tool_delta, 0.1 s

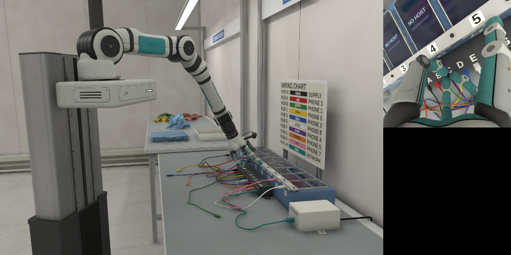R 259 426 1535, 46 88 6, -87 47 -16, 9, tips 0 -11 131, 101 -33 139, 9 9 132, -9 10 132, -100 -32 139. Base. Camera 1366, 0 16 99, 100 3 0

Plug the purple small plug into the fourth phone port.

R501500501500500500502t500498501i511497491m499502500r502501500l489496492 B500500500
